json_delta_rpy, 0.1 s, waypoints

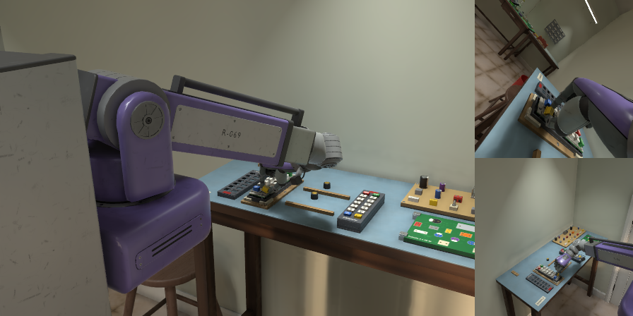R 576 41 44, 22 37 -90, 2 92 38, 0, tips 15 35 122, 16 65 122, 7 32 70, -8 29 65, -17 31 57. Base. Camera -459 -572 559, 78 53 -34, 56 -83 -3

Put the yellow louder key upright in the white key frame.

{"arm": {"position": {"x": -0.9, "y": 0.2, "z": 0.2}, "rotation": {"roll": -0.6, "pitch": 0.3, "yaw": 0.2}, "thumb": {"thumb_x": 0.0, "thumb_y": -1.7, "thumb_z": 0.0}, "index": {"index_x": 0.0, "index_y": 2.0, "index_z": 0.0}, "middle": {"middle_x": 0.0, "middle_y": -0.1, "middle_z": -0.3}, "ring": {"ring_x": -0.1, "ring_y": 0.1, "ring_z": -1.2}, "little": {"little_x": 0.6, "little_y": -0.4, "little_z": 1.2}}, "base": {"forward": -0.1, "left": 0.0, "turn_left": 0.0}}
